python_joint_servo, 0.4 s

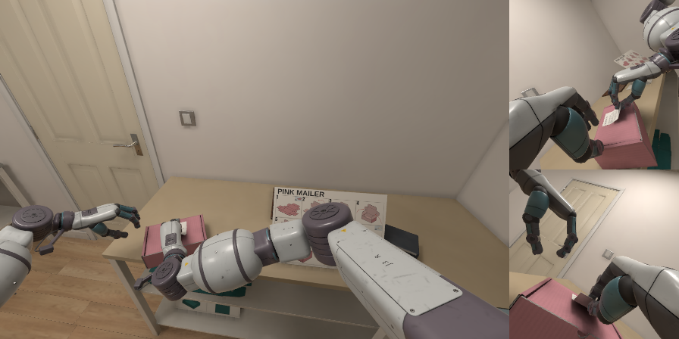R joints 81 7 -109 89 -19 -80 109, 737 221 917, 70 8 -71, 70 10 71, 0, tips 21 48 152, 29 64 154, 6 64 154. L joints 42 48 -20 76 109 -63 -68, 745 380 958, 23 -40 -89, -47 75 -47, 31, tips 21 -32 153, 30 -84 155, 6 -84 155. Torso joints 541. Base. Camera 153 -12 1542, 85 -11 -52, -13 -99 0
right.servo_j([1.407, 0.128, -1.896, 1.546, -0.325, -1.389, 1.898])
right.gripper.move(0.000)
right.move_thumb(0.021, 0.048, 0.152)
right.move_index(0.029, 0.064, 0.154)
right.move_middle(0.006, 0.064, 0.154)
left.servo_j([0.733, 0.839, -0.343, 1.334, 1.904, -1.094, -1.191])
left.gripper.move(0.031)
left.move_thumb(0.021, -0.032, 0.153)
left.move_index(0.030, -0.084, 0.155)
left.move_middle(0.006, -0.084, 0.155)
torso.move(0.541)
base.move(0.000, 0.000, 0.000)

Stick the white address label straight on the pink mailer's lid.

right.servo_j([1.408, 0.127, -1.896, 1.547, -0.325, -1.390, 1.897])
right.move_thumb(0.023, 0.059, 0.149)
right.move_index(0.029, 0.056, 0.151)
right.move_middle(0.007, 0.060, 0.152)
left.servo_j([0.813, 0.739, -0.408, 1.295, 1.816, -1.055, -1.147])
left.move_thumb(0.022, -0.032, 0.153)
left.move_middle(0.006, -0.083, 0.155)
